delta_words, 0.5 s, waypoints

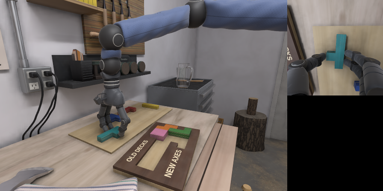R -126 290 590, 0 100 -1, -80 0 60, 54, tips 0 -39 177, 15 38 178, -15 38 178. Camera 329, 0 24 97, 100 2 0

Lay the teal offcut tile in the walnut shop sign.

R up 1 close 20t500518496i500485497m500486497
